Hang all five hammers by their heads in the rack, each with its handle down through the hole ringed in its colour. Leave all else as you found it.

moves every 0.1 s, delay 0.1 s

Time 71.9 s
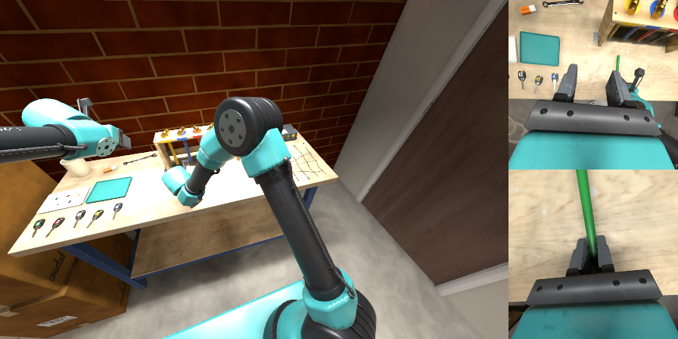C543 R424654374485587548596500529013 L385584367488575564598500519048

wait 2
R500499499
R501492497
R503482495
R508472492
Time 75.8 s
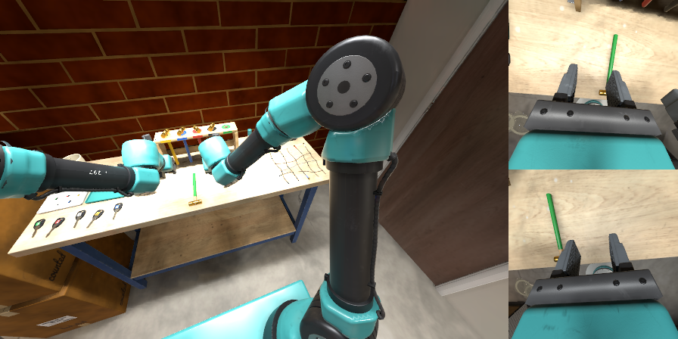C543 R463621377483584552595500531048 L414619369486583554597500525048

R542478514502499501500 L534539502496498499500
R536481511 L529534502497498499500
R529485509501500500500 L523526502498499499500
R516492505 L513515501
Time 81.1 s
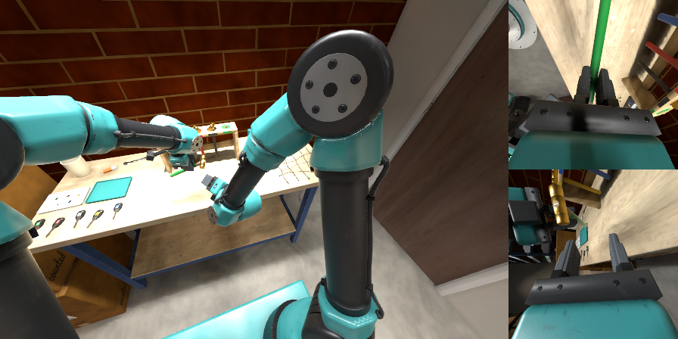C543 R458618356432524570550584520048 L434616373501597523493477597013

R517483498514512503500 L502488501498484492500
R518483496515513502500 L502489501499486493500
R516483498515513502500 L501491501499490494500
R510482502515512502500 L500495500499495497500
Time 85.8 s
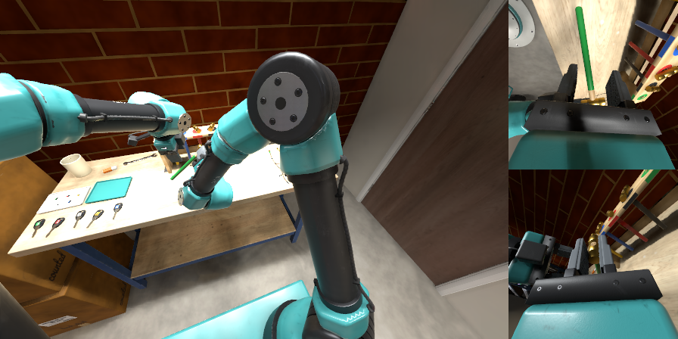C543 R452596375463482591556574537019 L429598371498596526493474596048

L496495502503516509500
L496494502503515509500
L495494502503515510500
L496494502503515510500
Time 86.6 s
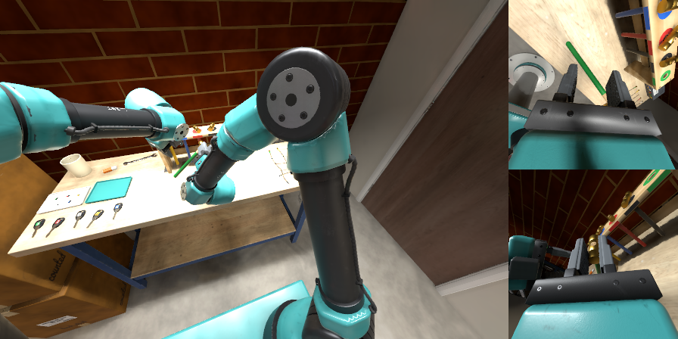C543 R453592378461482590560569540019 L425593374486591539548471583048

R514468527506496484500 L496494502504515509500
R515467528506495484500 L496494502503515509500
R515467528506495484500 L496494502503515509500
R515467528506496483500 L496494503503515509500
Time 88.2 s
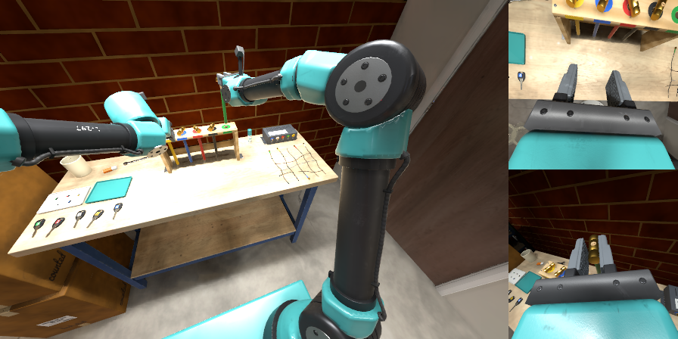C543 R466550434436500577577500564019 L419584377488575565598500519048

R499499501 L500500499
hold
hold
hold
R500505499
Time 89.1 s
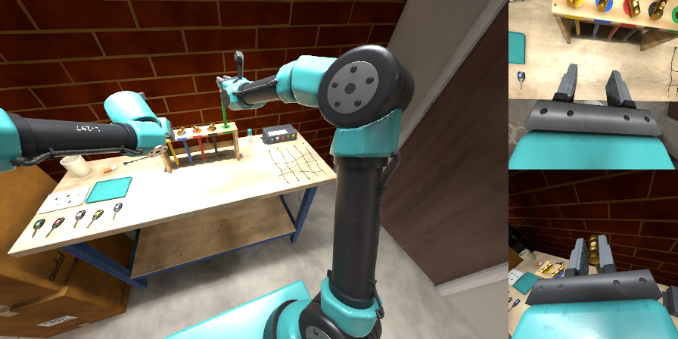C543 R465554435436500577577500564019 L419584377488575565598500519048

R500512501
R500508500
hold
hold
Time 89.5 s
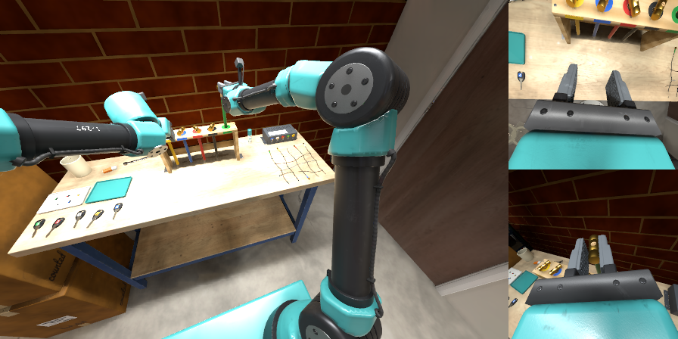C543 R465559435436500577577500564019 L419584377488575565598500519048

hold
R500510500
R500522500500501500500
R500533501
R499538500500501500500
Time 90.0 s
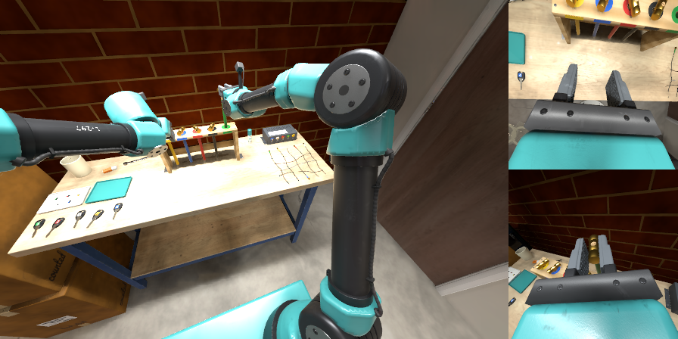C543 R465563435436500577577500564019 L419584377488575564598500519048

R500541500500502500500
R500542500
R500542501500501500500
R499540500500501500500
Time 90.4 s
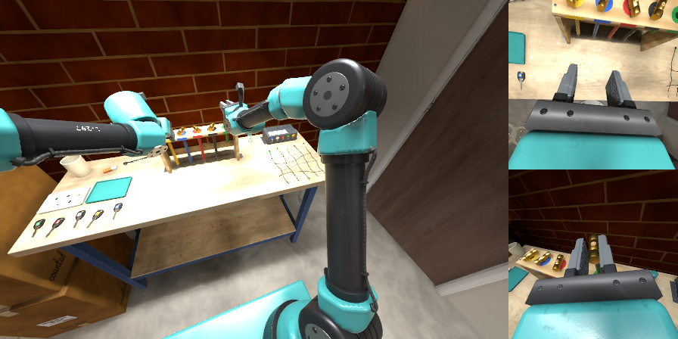C543 R465581435438500578578500562019 L419584377488575565598500519048

R499537500
R500532500500501500500
R500525500
R500517500
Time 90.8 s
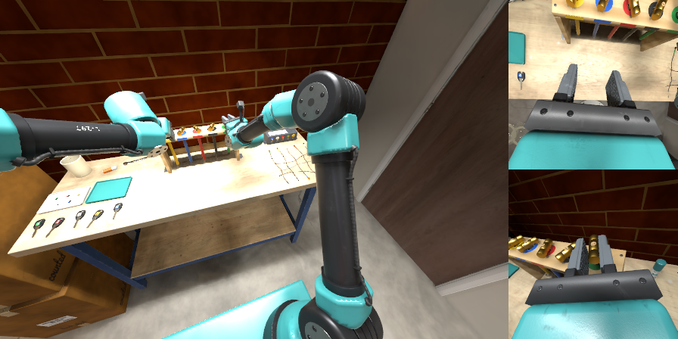C543 R465597435439500579579500561019 L419584377488575565598500519048

R500508500
R500502500
hold
hold
R500501500500500500515
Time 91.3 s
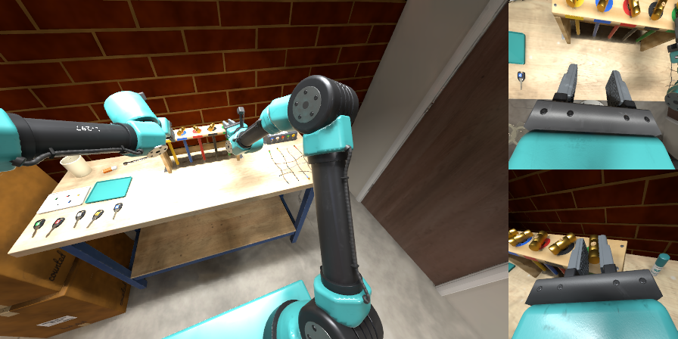C543 R465601435439500579579500561019 L419584377488575565598500519048

hold
hold
hold
hold
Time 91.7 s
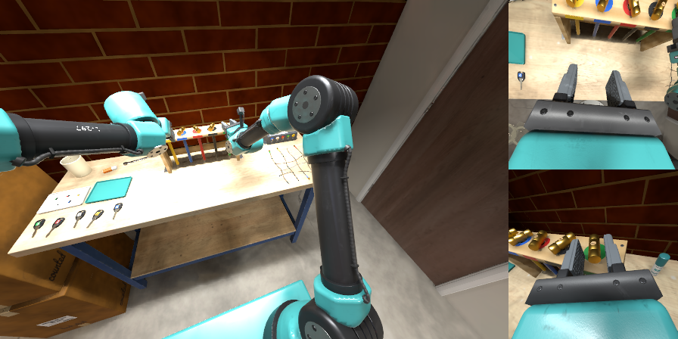C543 R465601435439500579579500561034 L419584377488575565598500519048

hold
R504498495
R510495487
R519492479
R527489474
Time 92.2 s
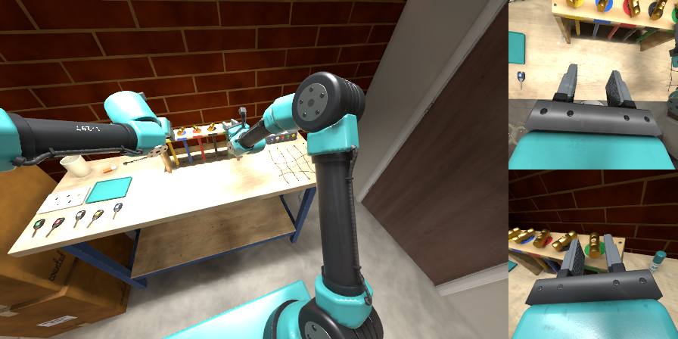C543 R468600431439500579579500561034 L419584377488575565598500519048

R534485471
R536485471
R534486474
R528488479
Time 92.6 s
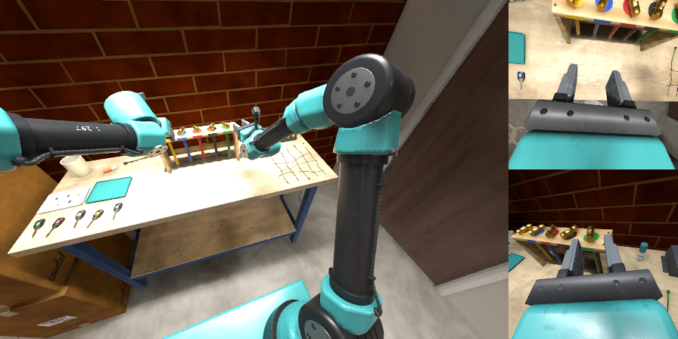C543 R481595420439500579579500561034 L419584377488575565598499519048

R519492486
R508497494
hold
hold
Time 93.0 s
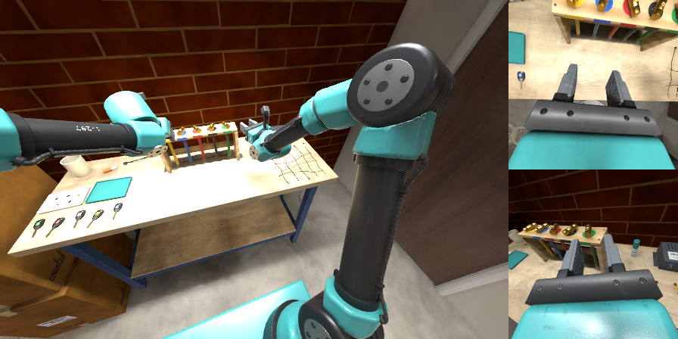C543 R489591414439500579579500561034 L419584377488575565598499519048

hold
hold
hold
hold
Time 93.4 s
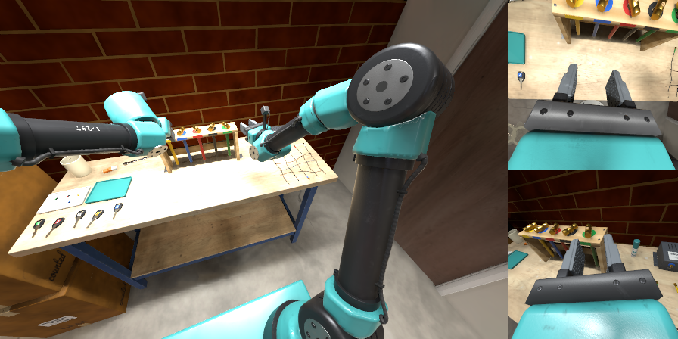C543 R489591414439500579579500561034 L419584377488575565598500519048

hold
hold
hold
hold
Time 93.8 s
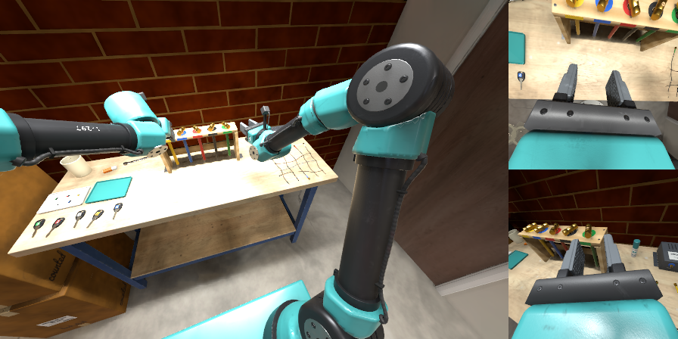C543 R489591414439500579579500561034 L419584377488575565598500519048

done
